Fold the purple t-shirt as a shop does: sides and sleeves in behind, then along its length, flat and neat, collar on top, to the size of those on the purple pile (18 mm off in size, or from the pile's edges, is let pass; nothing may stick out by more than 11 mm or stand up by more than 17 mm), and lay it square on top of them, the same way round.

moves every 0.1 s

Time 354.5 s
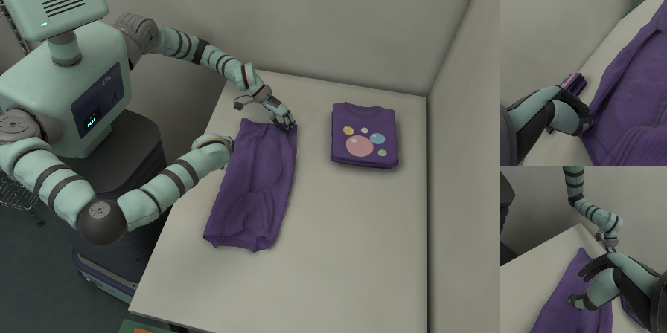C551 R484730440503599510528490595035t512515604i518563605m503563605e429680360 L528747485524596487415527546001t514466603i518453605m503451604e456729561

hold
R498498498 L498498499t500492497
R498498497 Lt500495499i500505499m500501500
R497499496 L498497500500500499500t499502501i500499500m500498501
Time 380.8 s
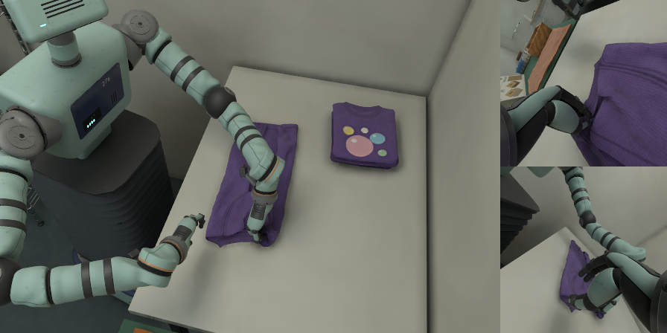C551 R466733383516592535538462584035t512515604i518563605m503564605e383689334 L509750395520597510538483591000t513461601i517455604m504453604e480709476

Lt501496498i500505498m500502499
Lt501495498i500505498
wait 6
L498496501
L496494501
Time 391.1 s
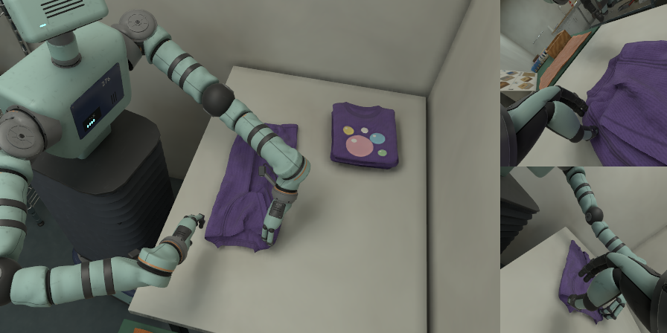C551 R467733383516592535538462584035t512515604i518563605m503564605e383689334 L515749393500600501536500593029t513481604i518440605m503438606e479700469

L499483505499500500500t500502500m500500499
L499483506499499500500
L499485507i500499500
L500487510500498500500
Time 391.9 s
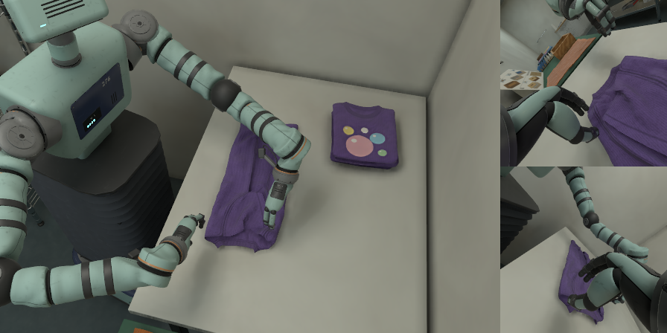C551 R466733383516592535538462584035t512515604i518563605m503564605e383689334 L516738399500600500532500595032t512483604i518438605m504438605e484705480

L502493521i500499500m500499500
L502494522500499500500
L502495521500499500500t500501500i500499500m500499500
L501497519500498501500
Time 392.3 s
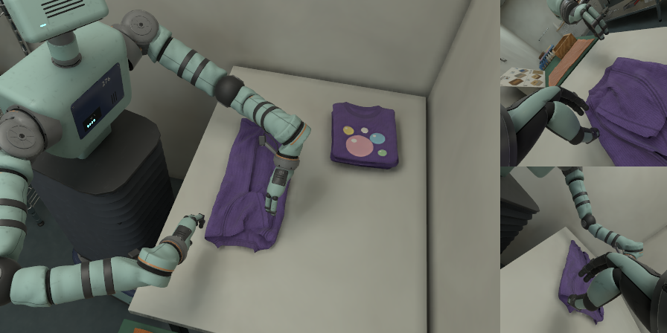C551 R466733383516592535538462584035t512515604i518563605m503564605e383689334 L517736408500600500530500595034t512484604i518437605m504437605e486709488

L501498516
L500498510
L500499504500500500500
hold
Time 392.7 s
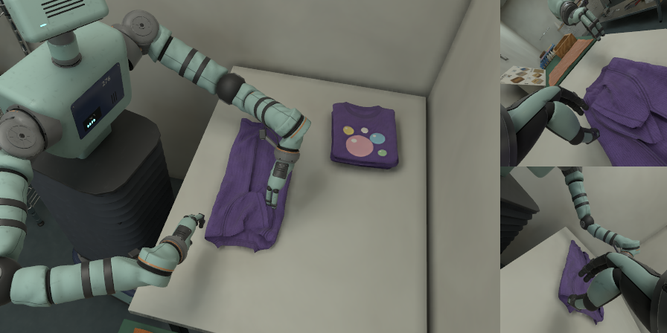C551 R466733383516592535538462584035t512515604i518563605m503564605e383689334 L518736413499600500529500596035t512485604i518436605m503436605e487711492

hold
hold
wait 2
L500499501
hold
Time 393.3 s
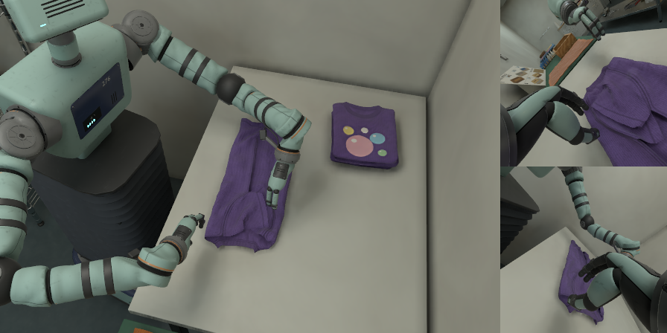C551 R466733383516592535538462584035t512515604i518563605m503564605e383689334 L518736413499600500529500596035t512485604i518436605m503436605e487710492

hold
hold
B498504500
B492514500
B484528500
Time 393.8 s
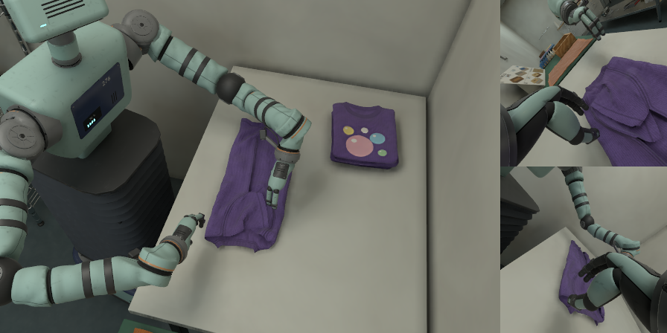C551 R466733384516592535538461584035t512515604i518563605m503564605e383689337 L518736414499600501529500596036t512485604i518436605m503436605e487710495

B478538501
B476542501
L499497504 B477539501
B483529500
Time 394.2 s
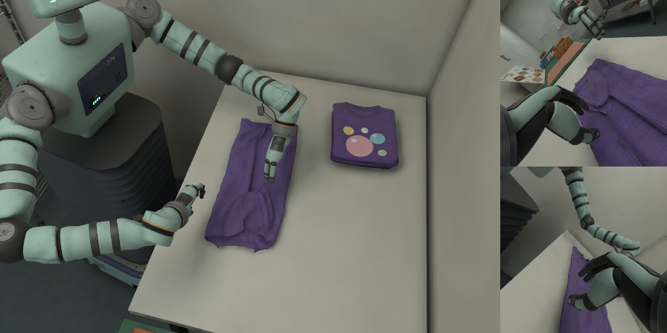C551 R465732407516593534537463585035t512515604i518563605m503564605e382689356 L517735437499600499528501596036t512485604i518436605m503436605e486710515

B491515500
hold
hold
hold
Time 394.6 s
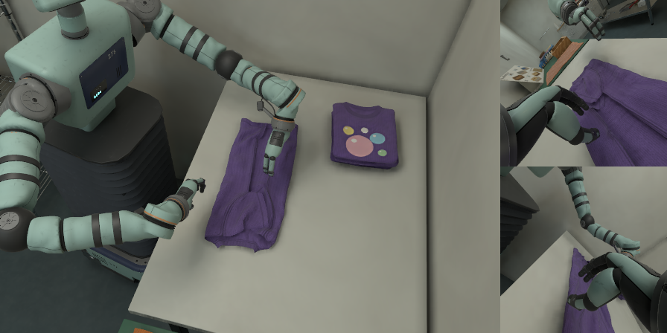C551 R465733409515592535538462584035t512515604i518563605m503564605e381689361 L517736439499600500529500596036t512485604i518436605m503436605e485710518

hold
hold
hold
hold
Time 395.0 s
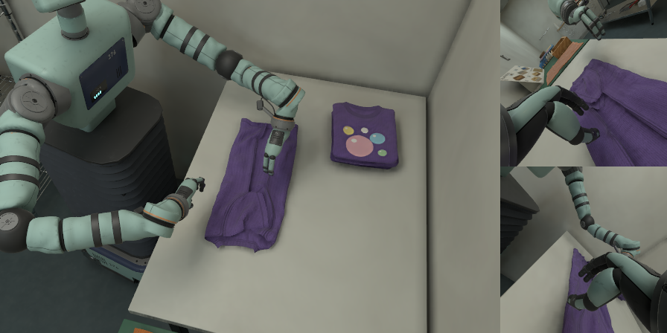C551 R465732410516593535538462585035t512515604i518563605m503564605e381689361 L516736440499600500528500596036t512485604i518436605m503436605e485710519

hold
R502499507499500500500 L501499504
R504498515498499500500 L502498510
R506497520 L502497513
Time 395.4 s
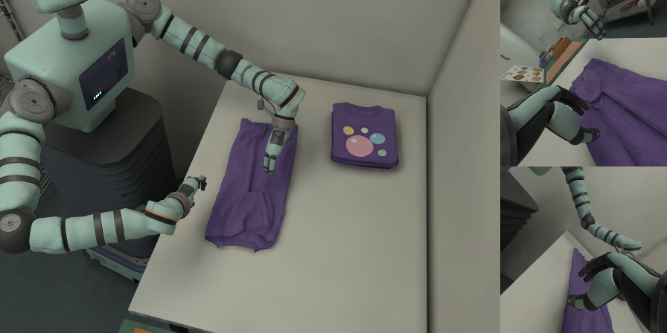C551 R466733412515593534537463585035t512515604i518563605m503564605e383689361 L517736441499600500528500596036t512485604i518436605m503436605e485711520

R506498521498499501500 L503497514500499500500
R507499522498499501500 L504498514
R508498523498499501500 L503498514
R508498524498498501500 L504498515500499500500
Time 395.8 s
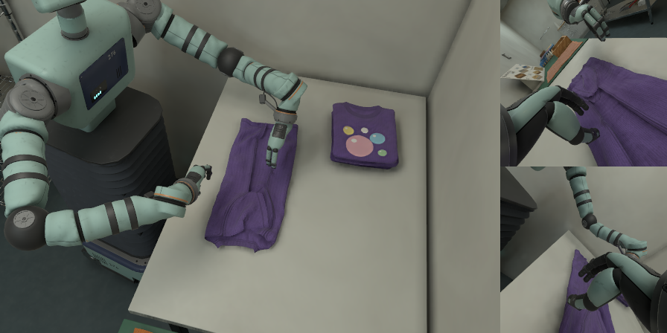C551 R469733422513594531536466587035t512515604i518563605m503564605e390689363 L519735447499600500528500596036t512485604i518436605m503436605e486712525

R508498525497498500500 L504498516
R509498527497498500500 L504498516
R509498528497498501500 L505498517500499500500
R510498528497499501500 L505498517
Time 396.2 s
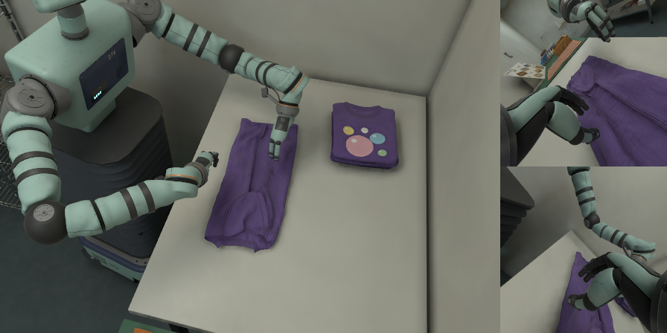C551 R473732431512595528534469589035t512515604i518563605m503564605e399688366 L521735453500600500527500596036t512485604i518436605m503436605e487712530

R510499529497499501500 L505498518500499500500
R510499529497498501500 L505498517500499500500
R510498529497498501500 L505498517
R510498530497498501500 L505498518500499500500
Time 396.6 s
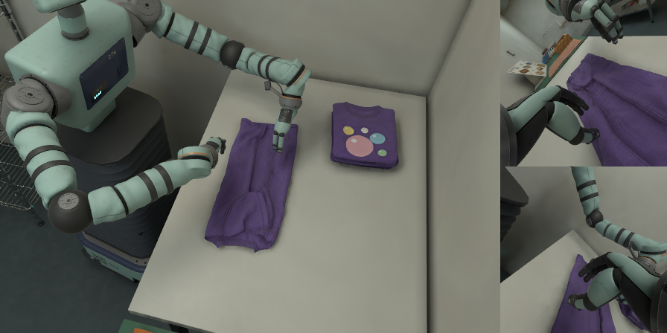C551 R478733445509597523532475591035t512515604i518563605m503564605e410687372 L524735461500600500525500597036t512485604i518436605m503436605e487713536

R511499530497498500500 L506498518
R511499529496498500500 L505498517500499500500
R510499528496498501500 L505498517
R509499529497498501500 L505498517500499500500
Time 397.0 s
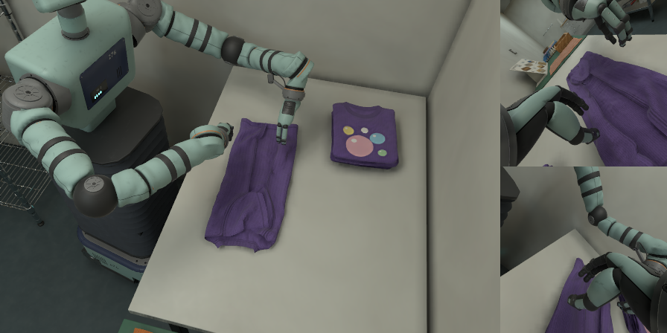C551 R483733458506598518529481594035t512515604i518563605m503564605e421685380 L526735469500600500523500597036t512485604i518436605m503436605e487713542

R509499528497498501500 L505499516
R510498527496498501500 L505498515501499500500
R510499527496498500500 L505498515
R509499526497498500500 L505498515500499500500
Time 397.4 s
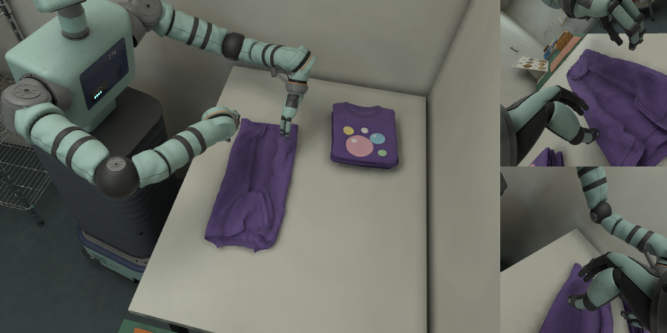C551 R488733470504599513526486595035t512515604i518563605m503564605e431683391 L529735476499600500522500598036t512485604i518436605m503436605e488712546

R508499524497498501500 L505499515500498499500
R508500523497498501500 L504498513
R508500523497498500500 L503498512
R507499522497499500500 L503499512500499500500e499501502
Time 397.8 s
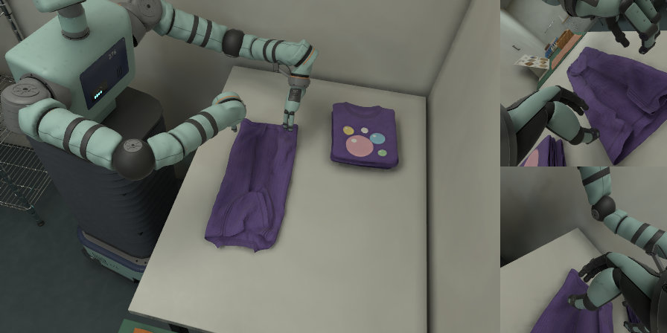C551 R492734481502600508523491597035t512515604i518563605m503564605e437681402 L532735482500600500520500598036t512485604i518436605m503436605e487712550

R507499520498499500500 L503500511e499502501
R507500519498498500500 L503502510
R506501518498498501500 L503504509
R505505516498499500500 L503506508500499500500
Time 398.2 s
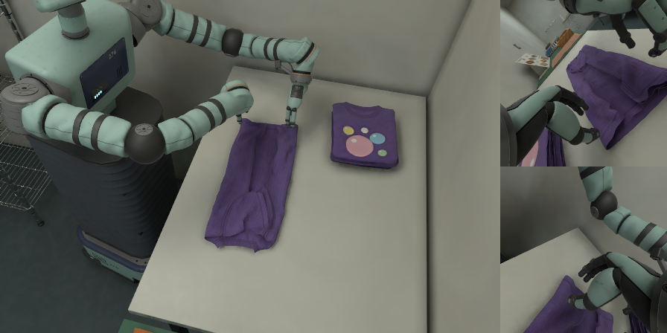C551 R496735489500600505521495598035t512515604i518563605m503564605e441681413 L534737487500600500520500598036t512485604i518436605m503436605e486713552

R504509514497499500500 L502508508
R504511512 L502509507
R504512511498499500500 L502508506
R503511510 L501507505
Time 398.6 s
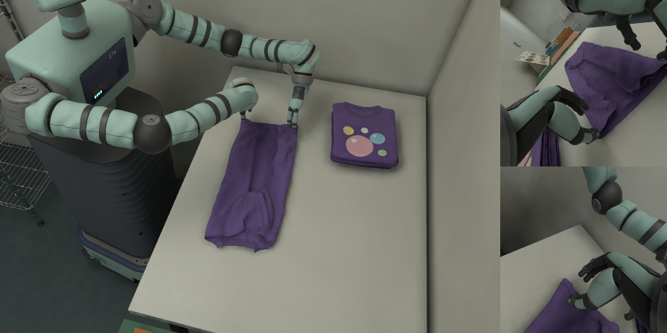C551 R498740495500600501519499598035t512515604i518563605m503564605e443683422 L535741490500600500519500598036t512485604i518436605m503436605e485715553

R502509509499499499500 L501505504
R501504505499499499500 L500502502
R499500501
hold
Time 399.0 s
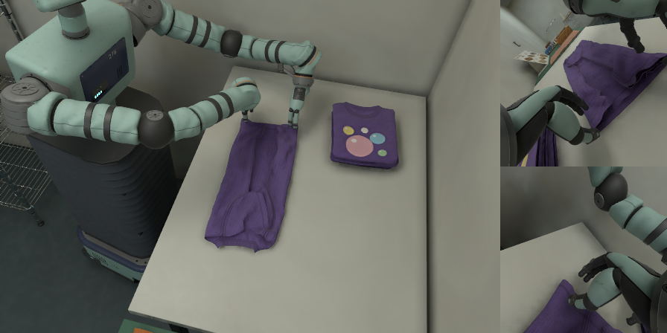C551 R499743498500600500518500598035t512515604i518563605m503564605e444685427 L536743491500600500519500598036t512485604i518436605m503436605e485715554

hold
hold
L498498500500499500500
L498498499
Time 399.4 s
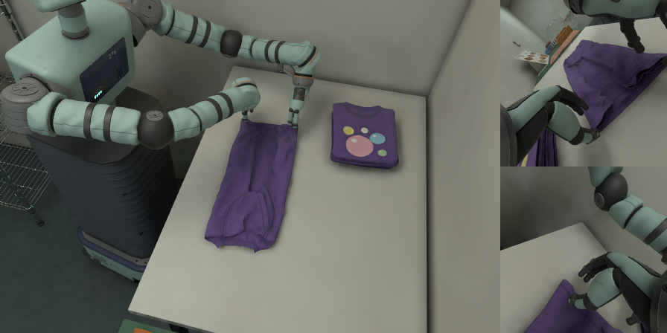C551 R499743497500600500518500598035t512515604i518563605m503564605e444685426 L536743491500600500518500598036t512485604i518436605m503436605e485715554

hold
hold
L498498499
hold
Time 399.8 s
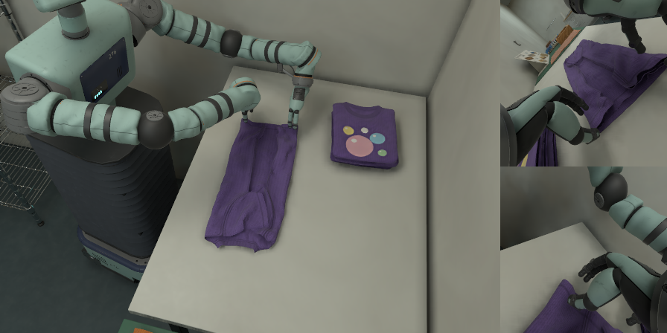C551 R499743497500600500518500598035t512515604i518563605m503564605e444685426 L536743491500600500518500598036t512485604i518436605m503436605e485716554

R498499500
R498500500 L499500500
R498502500 L499502500
R498503500 L498503499
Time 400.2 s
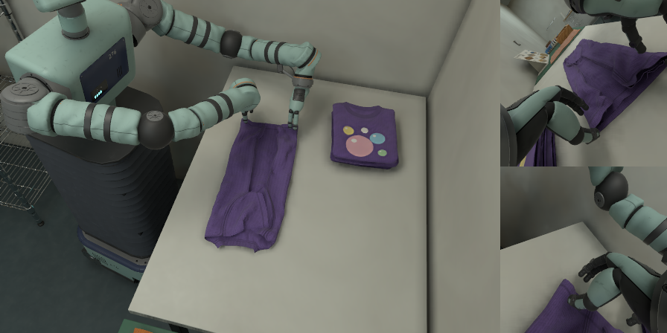C551 R499744498500600500518500598035t512515604i518563605m503564605e444685427 L536744491500600500518500598036t512485604i518436605m503436605e485716554

R497504500 L498504499
R497505500 L499505499
R497506501 L499505499501500499500
R498506501 L499505499
